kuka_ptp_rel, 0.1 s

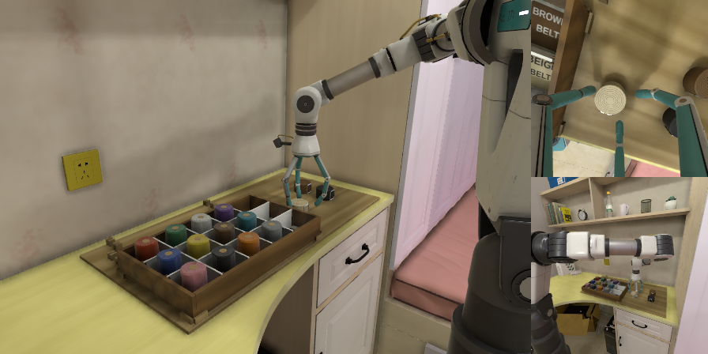R joints 68 88 -93 92 -92 63 -52, 383 -532 42, 0 0 -100, -54 -84 0, 76, tips 0 -54 200, 33 19 199, -35 20 200. Torso joints 392. Base. Camera 199 515 494, 26 -91 -34, -96 -28 0

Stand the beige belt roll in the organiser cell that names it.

GRIP(70.5)
SET_index({index_x -1.1, index_y -0.6, index_z 0.0})
SET_middle({middle_x 1.2, middle_y -1.1, middle_z 0.0})
